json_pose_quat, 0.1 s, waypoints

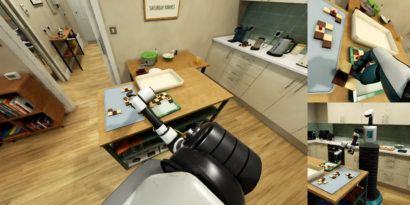R 443 -376 111, 1 1 -100, 70 -71 0, 4, tips 16 36 124, 25 54 126, 7 56 125, -10 43 56, -22 42 51. Base. Head -44 47. Camera 45 -62 668, 49 -47 -73, -70 -72 0
{"arm": {"position": [0.443, -0.376, 0.111], "rotation": [0.002, -0.925, -0.381, -0.004], "gripper": 0.004, "thumb": [0.016, 0.036, 0.124], "index": [0.025, 0.054, 0.126], "middle": [0.007, 0.056, 0.125], "ring": [-0.010, 0.043, 0.056], "little": [-0.022, 0.042, 0.051]}, "base": [0.000, 0.000, 0.000], "head": [-0.770, 0.818]}

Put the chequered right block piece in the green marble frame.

{"arm": {"position": [0.444, -0.375, 0.111], "rotation": [0.002, -0.925, -0.381, -0.003], "gripper": 0.000, "thumb": [0.017, 0.045, 0.122], "index": [0.023, 0.049, 0.124], "middle": [0.006, 0.052, 0.124], "little": [-0.021, 0.041, 0.052]}, "base": [-0.002, -0.003, -0.021], "head": [-0.761, 0.816]}
